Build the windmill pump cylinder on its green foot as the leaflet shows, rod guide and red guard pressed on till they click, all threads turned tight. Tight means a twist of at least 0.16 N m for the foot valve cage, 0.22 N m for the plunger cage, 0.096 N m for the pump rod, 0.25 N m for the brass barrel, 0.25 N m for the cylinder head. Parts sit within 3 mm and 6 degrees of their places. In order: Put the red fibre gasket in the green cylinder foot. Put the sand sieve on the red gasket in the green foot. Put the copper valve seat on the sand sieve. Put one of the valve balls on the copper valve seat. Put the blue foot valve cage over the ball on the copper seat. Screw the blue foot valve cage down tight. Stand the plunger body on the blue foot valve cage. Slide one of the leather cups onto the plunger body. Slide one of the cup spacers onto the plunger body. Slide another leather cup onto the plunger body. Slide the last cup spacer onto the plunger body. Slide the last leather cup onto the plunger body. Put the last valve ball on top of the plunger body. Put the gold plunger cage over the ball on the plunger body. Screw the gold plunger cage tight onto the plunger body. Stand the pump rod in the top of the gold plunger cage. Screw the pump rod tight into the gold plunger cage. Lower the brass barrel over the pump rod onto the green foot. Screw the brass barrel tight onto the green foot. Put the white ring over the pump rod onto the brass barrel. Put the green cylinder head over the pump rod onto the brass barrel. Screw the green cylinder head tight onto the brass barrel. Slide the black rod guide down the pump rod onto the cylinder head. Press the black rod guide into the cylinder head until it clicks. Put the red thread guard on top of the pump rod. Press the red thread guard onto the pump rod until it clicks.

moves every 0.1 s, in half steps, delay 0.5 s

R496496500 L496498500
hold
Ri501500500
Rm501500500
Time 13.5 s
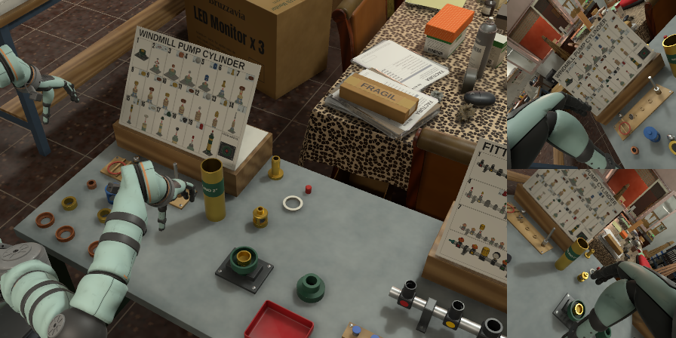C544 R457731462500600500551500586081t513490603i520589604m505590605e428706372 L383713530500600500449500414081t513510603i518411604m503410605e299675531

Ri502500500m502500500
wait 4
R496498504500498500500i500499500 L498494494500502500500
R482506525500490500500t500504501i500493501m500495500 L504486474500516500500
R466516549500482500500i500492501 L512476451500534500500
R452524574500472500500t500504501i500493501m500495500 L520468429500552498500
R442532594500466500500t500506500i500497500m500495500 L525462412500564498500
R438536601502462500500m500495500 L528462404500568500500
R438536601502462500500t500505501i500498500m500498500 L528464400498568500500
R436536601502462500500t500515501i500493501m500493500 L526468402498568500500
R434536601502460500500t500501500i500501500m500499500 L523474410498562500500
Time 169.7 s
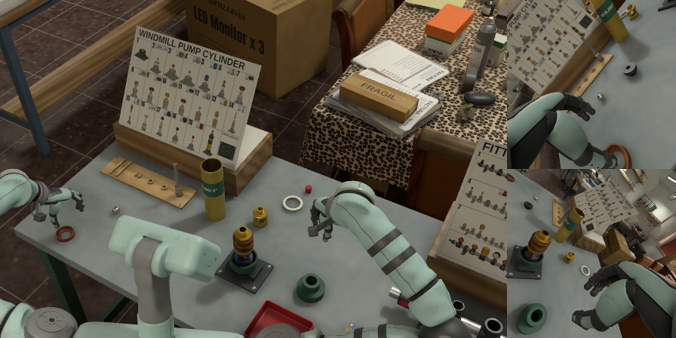C544 R537742457500600500474500597033t513517604i520562606m505562605e584730381 L376781504501600500439500421062t513498605i520423605m505424605e327735421

hold
hold
hold
L502496498
L504496496
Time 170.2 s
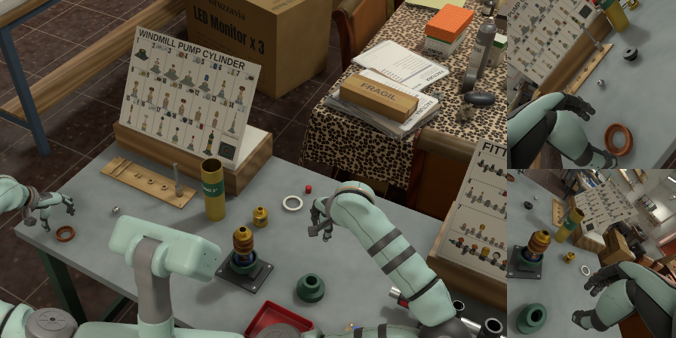C544 R537742457500600500474500597033t513517604i520562606m505562605e584730381 L370786505500600500439500421062t513498605i520423605m505424605e327736420

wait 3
L500522498
L500544498
L500546498
L498538498
L498526498
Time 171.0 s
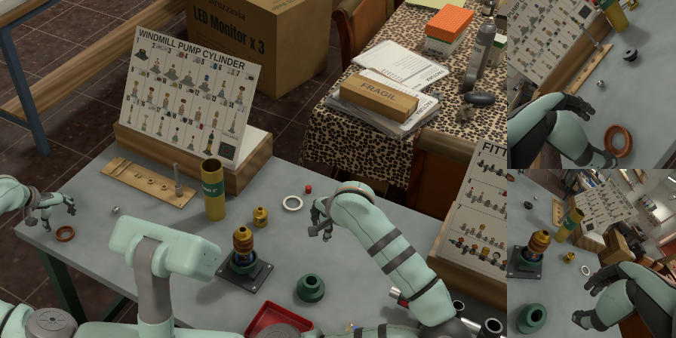C544 R537742457500600500474500597033t513517604i520562606m505562605e584730381 L371786505500600500439500421062t513498605i520423605m505424605e327736420

L500516498
L502506498
L500500498
hold
hold
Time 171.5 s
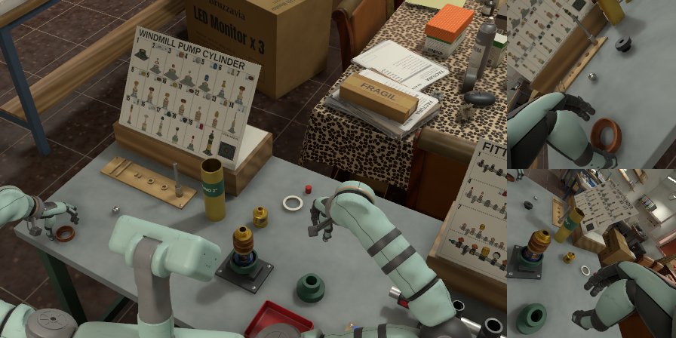C544 R537742457500600500474500597033t513517604i520562606m505562605e584730381 L370796505500600500439500421062t513498605i520423605m505424605e327738422

Lt500497500i500504500m500503500
Lt500492500i500510500m500508500
Lt500488500i500512500m500512500
Lt500498500i500502500m500501500
Lt500494500i500503500m500502500
Lt501490499i499504500m500503499
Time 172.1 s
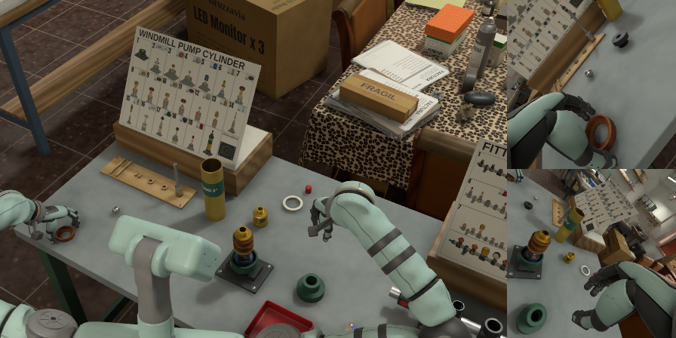C544 R537742457500600500474500597033t513517604i520562606m505562605e584730381 L370799505500600500439500421062t513498605i520423605m505424605e327738422

L500496498t501489499i499506500m500505499
L500486498t501489499i499507500m500506499
L502474498i499508499
L508466497
L521458494t500489499
L549448486
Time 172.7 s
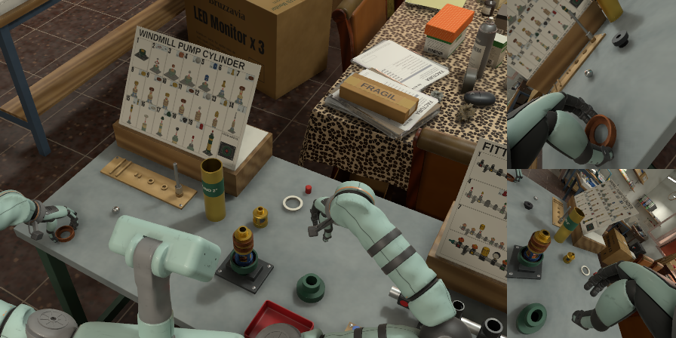C544 R537742457500600500474500597033t513517604i520562606m505562605e584730381 L370799505500600500439500421045t513489605i520432605m505431605e327738422

L578438478
L598440474
L607444470e517496541
L611448471e524494554
L613450471e531496565
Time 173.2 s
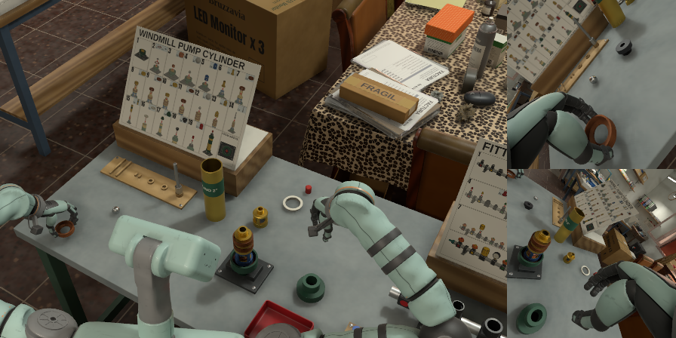C544 R537742457500600500474500597033t513517604i520562606m505562605e584730381 L373792505500600500439500421044t513489605i520433605m505433605e327737421

L613454469e538496571
L613456469e552488576
L615456469
L615460467
L615460467
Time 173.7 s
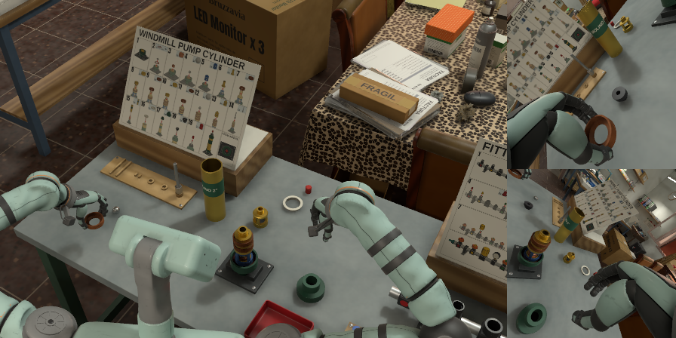C544 R537742457500600500474500597033t513517604i520562606m505562605e584729381 L399777498499600500439500421044t512489605i520433605m505433605e330735430

L615460469
L615464469
L615466469
L615466467
L615468467
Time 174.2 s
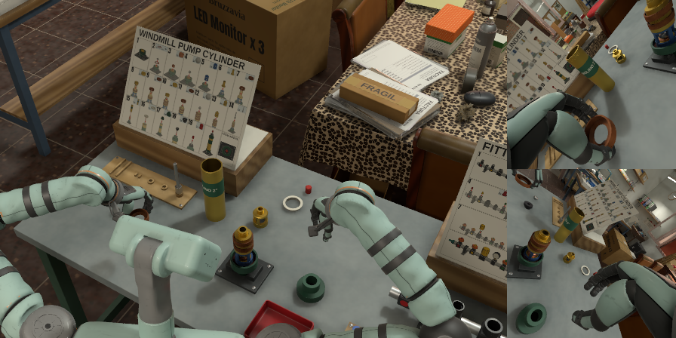C544 R537742457500600500474500597033t513517604i520562606m505562605e584730381 L431766490499600500439500421044t512489605i520433605m505433605e346731450

L617472469
L613476471
L592486475
L566494481
L533500491
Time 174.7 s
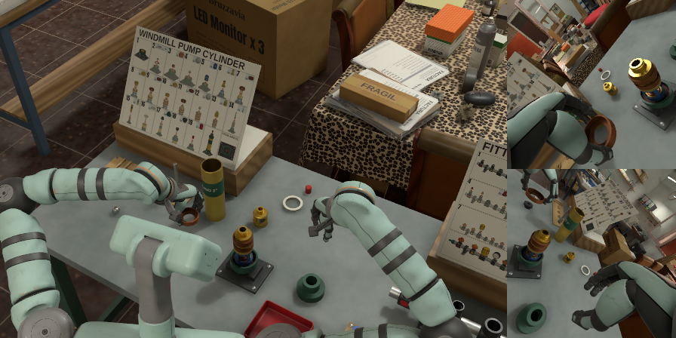C544 R537742457500600500474500597033t513517604i520562606m505562605e584730381 L460757482499600500439499421044t512489605i520433605m505433605e375720463

L508504497
L498512498
L498516500
L498510498
L498502498
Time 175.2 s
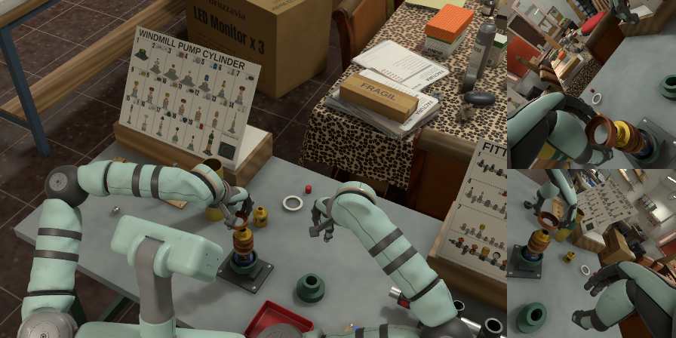C544 R538742457500600500474500597033t513517604i520562606m505562605e584730381 L492752474499600500439499421044t512489605i520433605m505433605e403713463

hold
hold
hold
hold
L496496500
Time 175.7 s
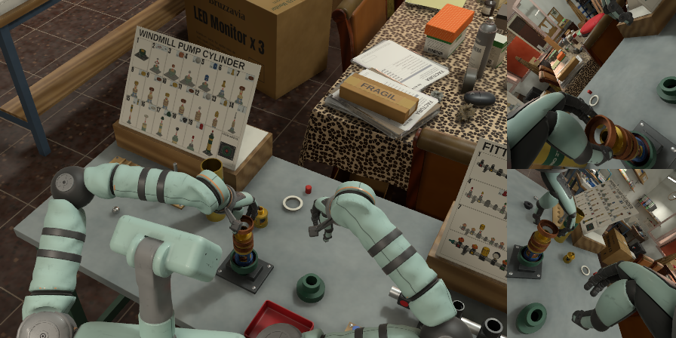C544 R537742457500600500474500597033t513517604i520562606m505562605e584730381 L493755474500600500439500421044t512489605i520433605m505433605e404714464

L494496500
hold
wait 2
L498500496
L498504494
L498506496
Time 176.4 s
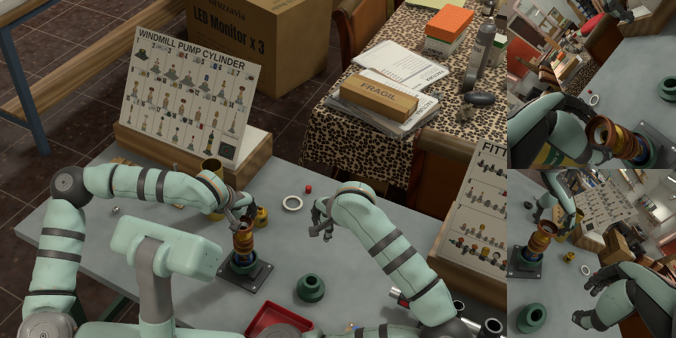C544 R537742457500600500474500597033t513517604i520562606m505562605e584730381 L493755474500600500439500421044t512489605i520433605m505433605e404715464

L498506496
L498508498
L498510498
L498510498
L498508498
L498506498
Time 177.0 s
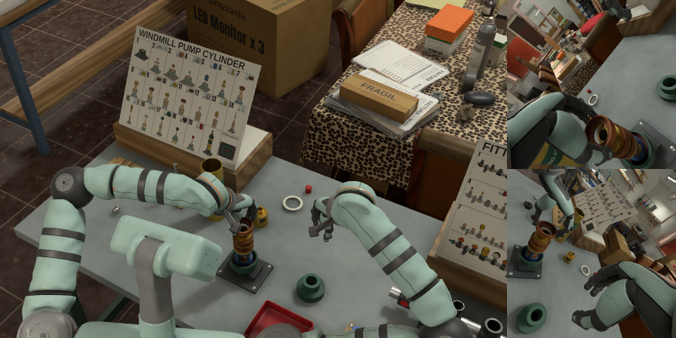C544 R537742457500600500474500597033t513517604i520562606m505562605e584730381 L493757474500600500439500421044t512489605i520433605m505433605e404715464

L498504498
L496502498
hold
hold
hold
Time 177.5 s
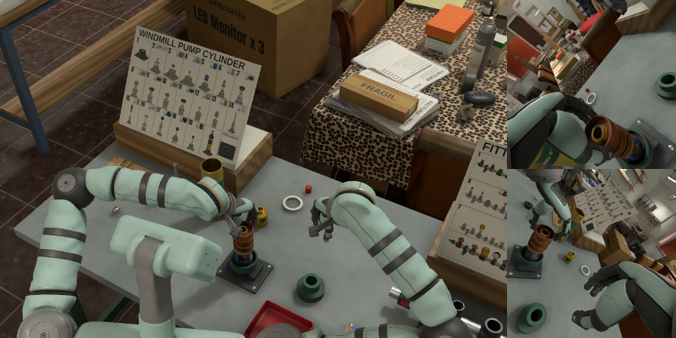C544 R537742457500600500474500597033t513517604i520562606m505562605e584730381 L493760473500600500439500421044t512489605i520433605m505433605e404716465

L498496498t501494500i500503500m500502500
Lt500499500i500501500m500501500
Lt500501500i500499500m500499500
Lt500501500i500498500m500498500
Lt500502500i500498500m500497500
Lt500503500i500497500m500497500
Lt500505500i500494500m500495500
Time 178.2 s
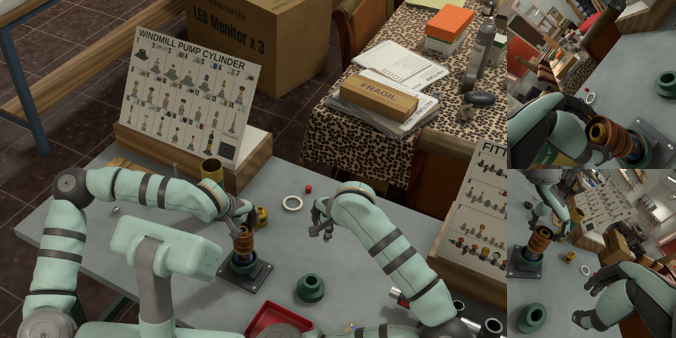C544 R537742457500600500474500597033t513517604i520562606m505562605e584730381 L493761473500600500439500421045t512490605i520433605m505432605e404717465

hold
Lt501503500
Lt501501500
L498490498
L498478498
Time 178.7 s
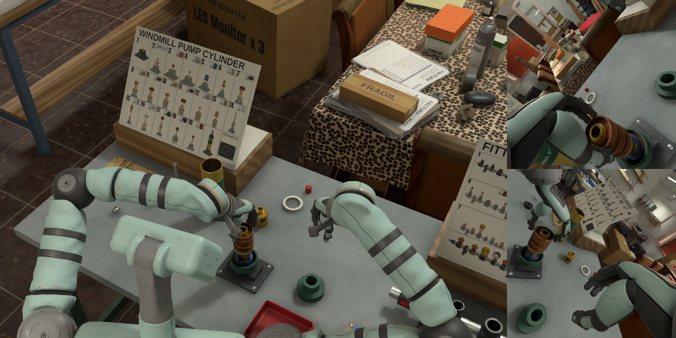C544 R537742457500600500474500597033t513517604i520562606m505562605e584730381 L493761473500600500439500421051t512493605i520430605m505429605e404717465

L496474498
L494476500
L488482505
L477488510
L454492522
